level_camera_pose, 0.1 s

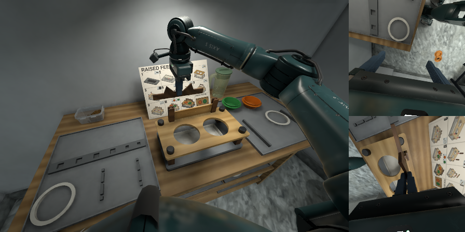R 17 269 446, 0 100 2, -27 -2 96, 5. L -442 257 55, 0 100 1, 34 1 -94, 110. Base. Head -10 42. Camera 534, 0 67 74, 100 0 0
R504567361500600502473498596005 L390564264500600501534501406110 B500500500 E500500

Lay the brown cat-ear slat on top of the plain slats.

R504567361500600502473498596000 L389564264500600501534501406110 B501485485
